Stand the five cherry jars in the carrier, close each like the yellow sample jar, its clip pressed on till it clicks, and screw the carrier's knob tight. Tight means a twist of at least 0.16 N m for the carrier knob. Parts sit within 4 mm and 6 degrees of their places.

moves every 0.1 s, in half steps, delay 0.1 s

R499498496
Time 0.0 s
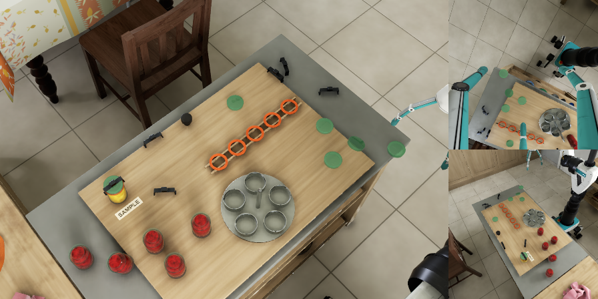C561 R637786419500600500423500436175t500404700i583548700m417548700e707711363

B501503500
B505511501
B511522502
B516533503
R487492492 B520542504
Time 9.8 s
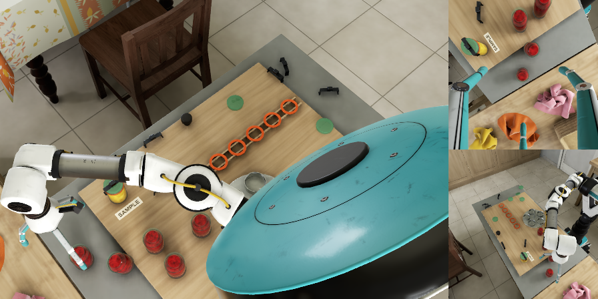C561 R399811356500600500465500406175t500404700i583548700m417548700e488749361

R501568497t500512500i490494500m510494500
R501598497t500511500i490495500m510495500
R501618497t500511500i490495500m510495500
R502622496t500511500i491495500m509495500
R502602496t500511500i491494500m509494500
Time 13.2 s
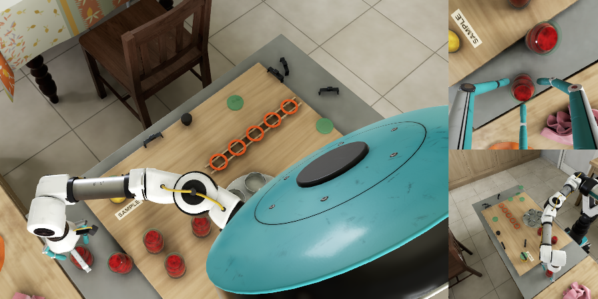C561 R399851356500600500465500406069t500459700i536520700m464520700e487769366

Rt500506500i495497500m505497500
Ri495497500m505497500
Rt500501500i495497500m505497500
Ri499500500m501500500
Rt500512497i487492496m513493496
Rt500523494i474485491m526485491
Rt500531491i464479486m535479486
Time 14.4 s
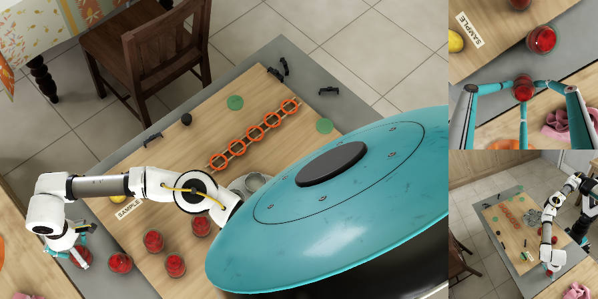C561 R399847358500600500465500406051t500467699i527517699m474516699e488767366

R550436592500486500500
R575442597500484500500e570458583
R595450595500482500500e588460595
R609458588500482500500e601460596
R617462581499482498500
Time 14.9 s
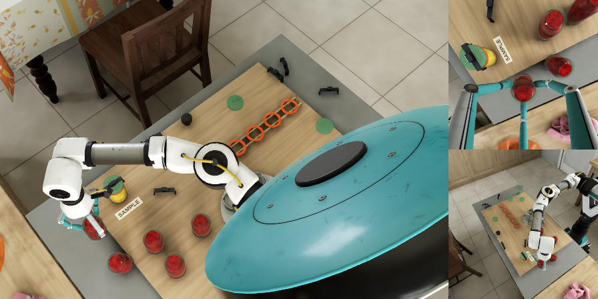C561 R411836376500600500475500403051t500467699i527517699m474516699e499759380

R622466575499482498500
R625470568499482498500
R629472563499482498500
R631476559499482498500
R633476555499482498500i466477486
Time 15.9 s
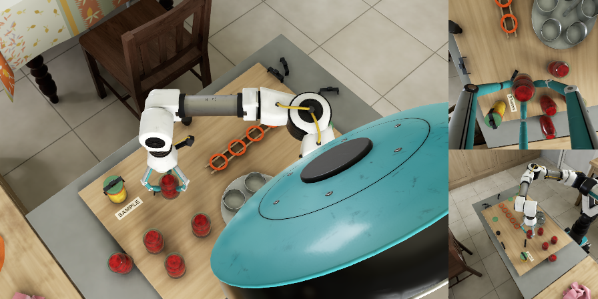C561 R465826403499600500501500400051t500467699i528517699m474516699e552751408

R640484534499482498500e638510509
R642486532499482498500e640514500
R643488530501482497500
R644490524501482497500
R644492517499482498500
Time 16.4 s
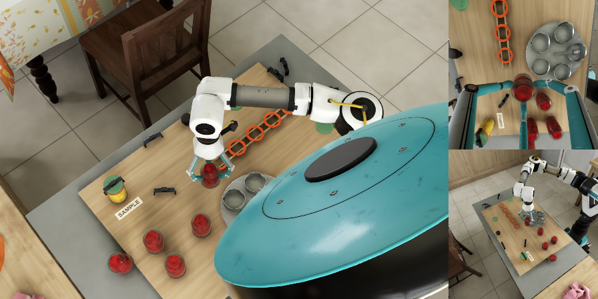C561 R494824410499600500514500401051t500467699i528517699m474516699e581752409

R643492512499482498500
R644496507499482498500
R645498497501482497500i466476486m534478486
R643502484501482497500
R639504467502482499500
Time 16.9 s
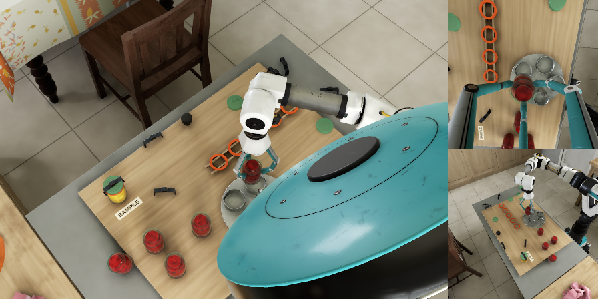C561 R525824413500600500527500404051t500467699i528516699m474516699e610760402

R616522458500484500500
R583550462
R546566472499494498500
R519562482
R506542491
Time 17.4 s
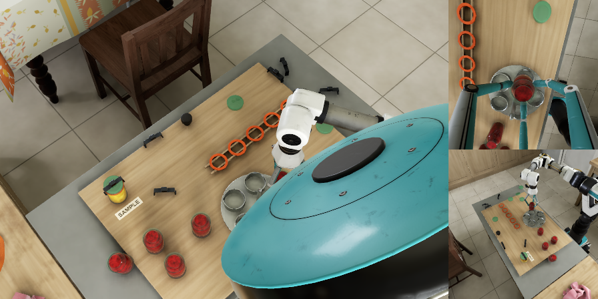C561 R544833406500600500535500406051t500467699i528516699m474516699e630770391

R501522494
Ri465477486m533477487
hold
hold
hold
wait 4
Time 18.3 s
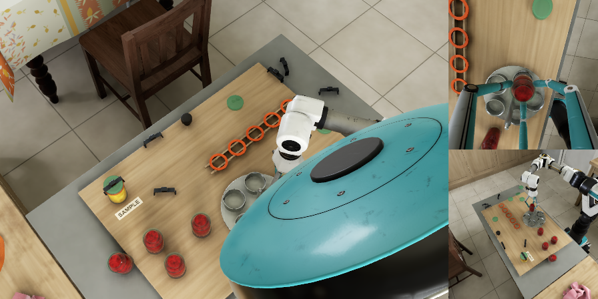C561 R544838406500600500535500406051t500467699i528516699m474516699e631771390

R498494497
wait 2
R499486496t500514497i482488495m517488495
R499474496t500501500i500500501m500500501
R499454496t500499500i501500500m499500500
R499440498t500499500i501500500m499501500
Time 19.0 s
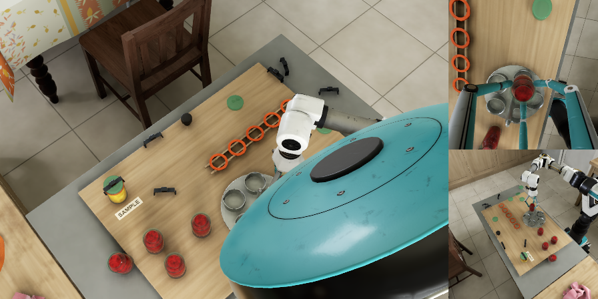C561 R544835406500600500535500406054t500466699i529517700m472517700e631771390

R501440497t500498500i501500499m499500499
R501452497t500497500i503502500m497502500
R501472497t500491500i508505500m491505500
R501486497t500490500i509505500m489506500
hold
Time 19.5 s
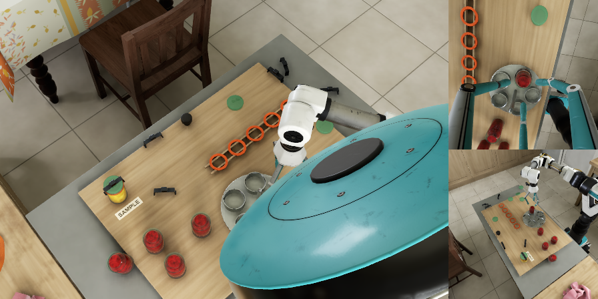C561 R544826406500600500535500406069t500458699i535520700m466520700e630769390

hold
hold
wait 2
R492488491t500501501i499499500m501499500
R479480483t500508500i490494499m510494499
R455474465t500502500i498499500m502499500
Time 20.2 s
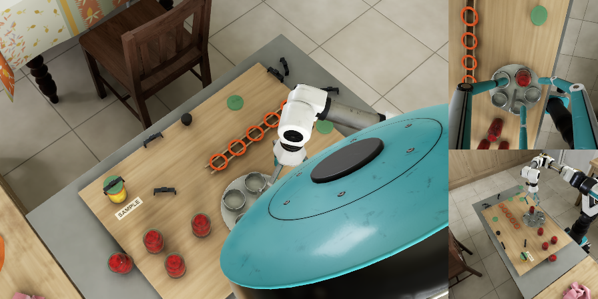C561 R544825405500600500535500406077t500455700i539522700m461523699e630769391

R428476447500502500500t500507499i492496499m508496499
R407484430500504500500t500499500i503502500m497502500
R392492418
R387500414500504500500m496502501
R385506411
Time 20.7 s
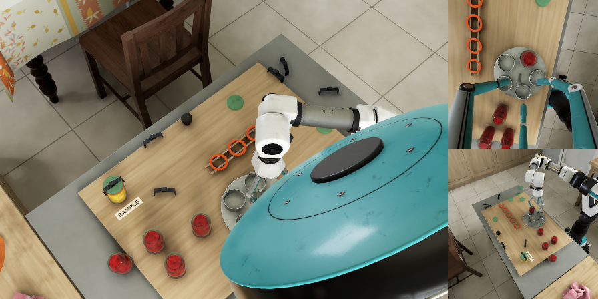C561 R527822394500600500534500406070t500458699i536521699m464521699e617763399

R383512412500504500500e375432533
R383514412e369434527
R386516413501504502500e365440518
R387520414e366464515
R387522414498504501500e359478508
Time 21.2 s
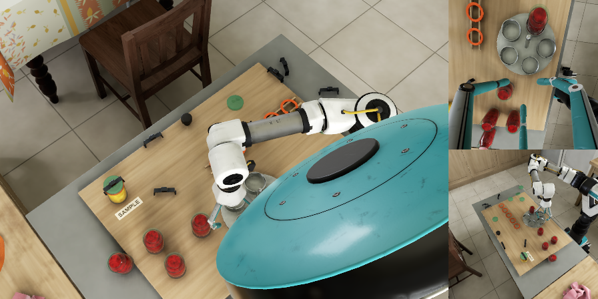C561 R503825376501600501531500405071t500458699i536521699m463521700e588751408

R387524414498504501500e356486500
R387526414e354490490
R387528414499504503500
R395532419
R403534428
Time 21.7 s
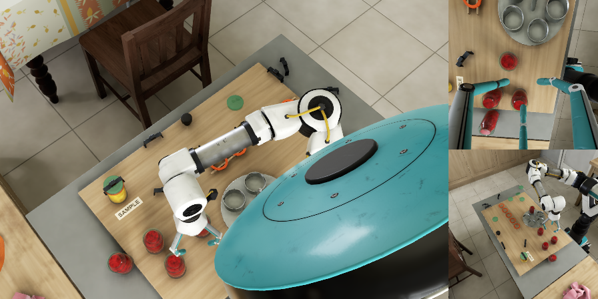C561 R480831359501600500529500404071t500458699i536521699m463521700e556747407

R425528442499502503500
R448522458
hold
R488506489
hold
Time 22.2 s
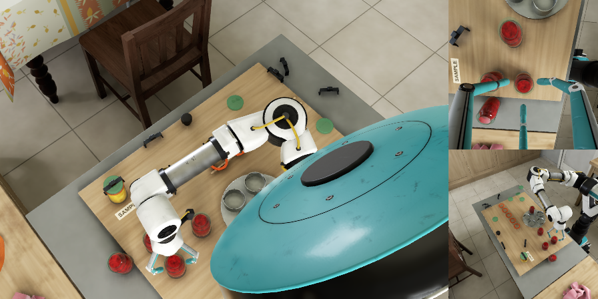C561 R467836350501600500528500404071t500458699i536521699m463521700e537748403

hold
hold
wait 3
R502508496
R502518496
R504534495
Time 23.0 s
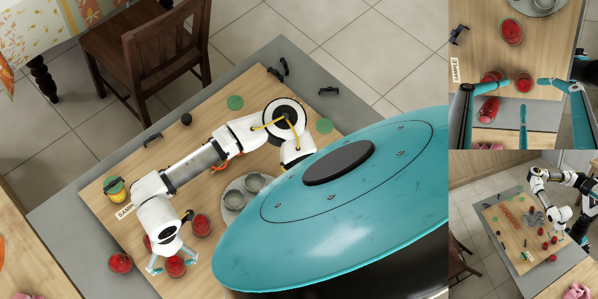C561 R467837350500600500528500404071t500458699i536521699m463521700e536749403

R504542495
R502542496
R501536497e497514502
R501522497
hold
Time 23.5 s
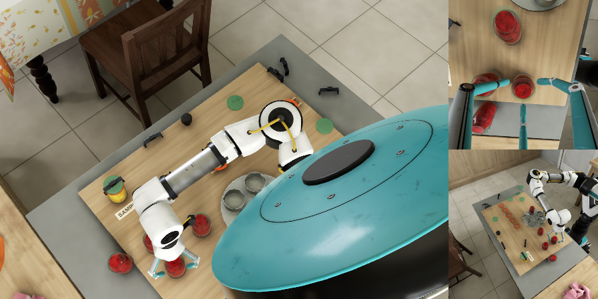C561 R467845350500600500528500404071t500458699i536521699m463521700e535753403

hold
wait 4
Rt500505500i496498500m504497500
hold
Rt500505500i496498500m505497500
Rt500505500i496498500m505498500
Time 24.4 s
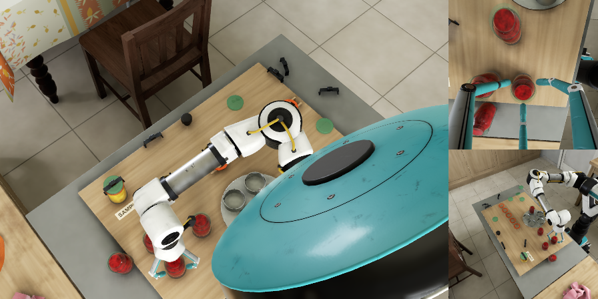C561 R467846350500600500528500404064t500462699i533519699m466519700e535753403

Ri496498500m505498500
Rt500505500i496498500m505497500
Rt500499500i496497500m505497500
Rt500506499i493495499m508495498
Rt500517496i480488495m521488494
Rt500527492i468482488m533481487
R502492499t500528492i465480487m535480487
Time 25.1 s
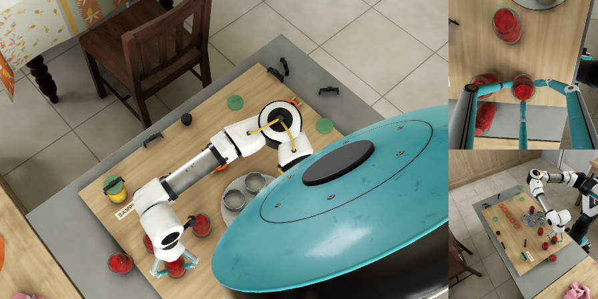C561 R467846350500600500528500404053t500467699i529516700m472516700e535753403

R503480498m534480487
R522468507500492500500
R551460522500480500500
R582458536500470500500i466479487
R605460550500462500500
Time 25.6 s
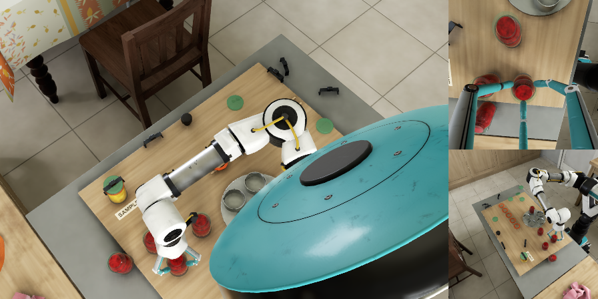C561 R470843351500600500532500405051t500469698i528517699m473516699e539751404

R618466554502460499500
R623472557502458499500e653506520
R624478556502456499500e658512512
R624480556501456497500e665518502
R624484556501456497500e668528491
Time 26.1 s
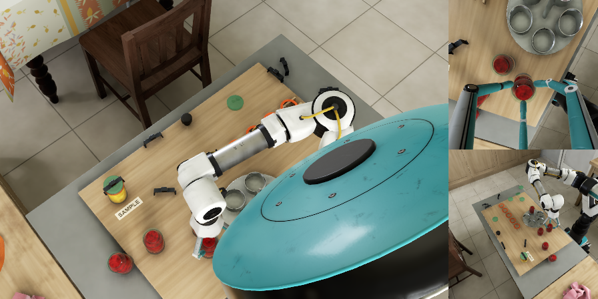C561 R494836363499600500557501418051t500469698i528517699m473516699e569751409

R623484557501458497500
R624488556501456497500
R625490558502456499500
R622496556500458500500
R617500552500460500500
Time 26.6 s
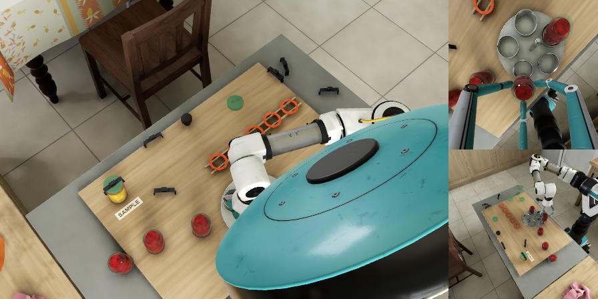C561 R520834375500600500580500440051t500469698i528517699m473516699e603759405

R598506543501466497500t500526493m535481487
R572510531501474497500
R543508517501484497500
R520504508
R507500500502496499500
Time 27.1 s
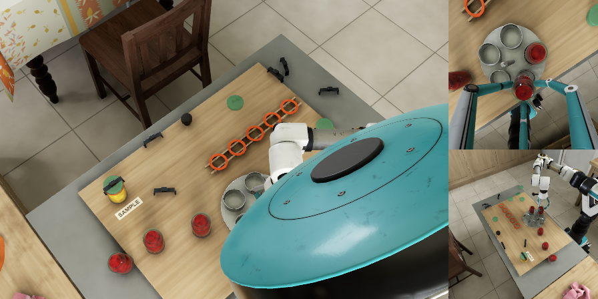C561 R539836384500600499591500459051t500469698i528517699m473516699e626768393

hold
hold
hold
hold
hold
R498506497
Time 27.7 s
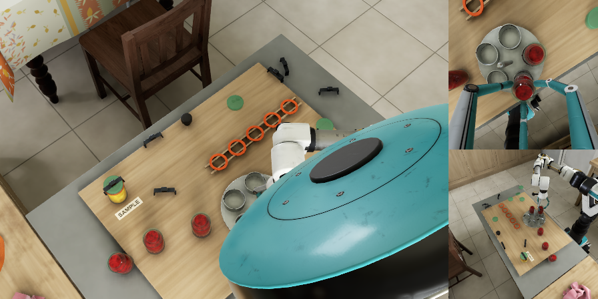C561 R540836385500600500592500460051t500469698i528517699m473516699e627769393

R498516497
R498530497
R499536496
R499536496
R499530496
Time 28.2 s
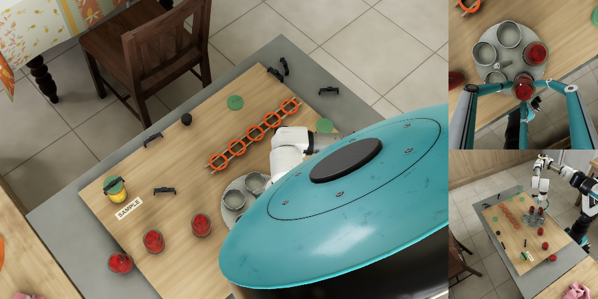C561 R539842385500600500592500460051t500469698i528517699m473516699e627770393

R499518498t500525493i465479486
hold
R501500497
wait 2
Rt500513497i482489495m518490495
Rt500501500i500500501m500500501
R499496498t500499500i501500500m499500500
R499492498t500499500i501501500m499501500
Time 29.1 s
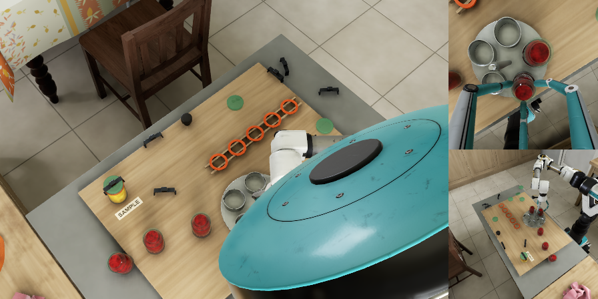C561 R539845385500600500592500460054t500467699i530517700m472517700e627771393

R501482497t500498500i501501500m499501500
R497468495t500498500i502501500m498501500
R482450495t500492501i506503500m492504500
R461438492t500493501
R430440492m495502500
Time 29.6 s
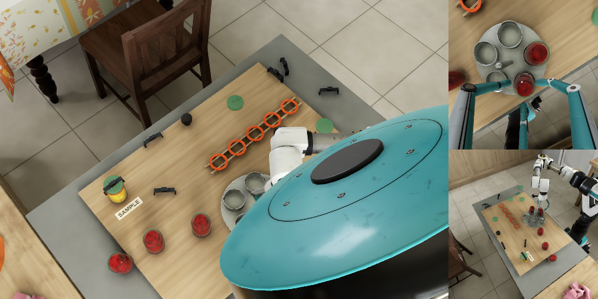C561 R538840384500600500592500460067t500460699i534520700m466520700e627770393

R403452488
R385466486
R375476483
R375482483
R373488484
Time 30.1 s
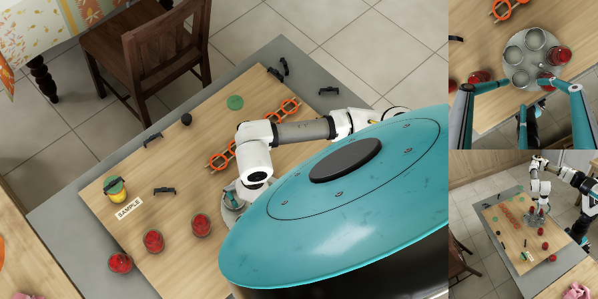C561 R517831383501600500592499460071t500458700i536521700m463521700e605762405

R373496484
R375504483e376450513
R382514482
R395522486
R423528489
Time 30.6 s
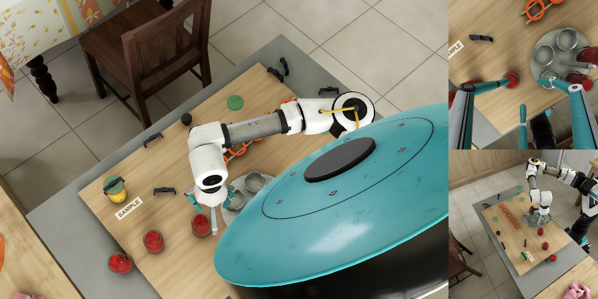C561 R492832380501600500592499460071t500458700i536521700m463521700e576754410

R451528495
R476518497
hold
hold
R499498496
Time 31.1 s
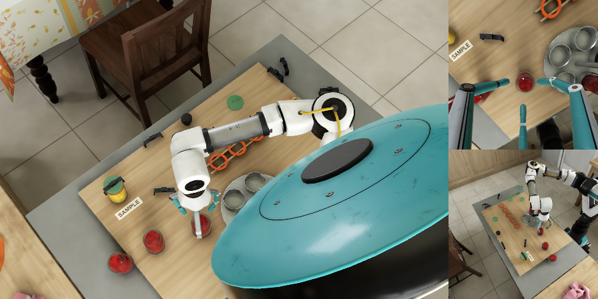C561 R483837379500600500592500460071t500458700i536521700m463521700e566754410

hold
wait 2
R504506499
R510516501
R511532502
R508544502
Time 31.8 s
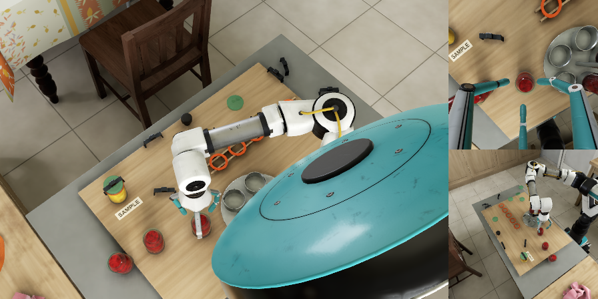C561 R484838379500600500592500460071t500458700i536521700m463521700e566755410

R504544499
R502536499
R501522497
hold
hold
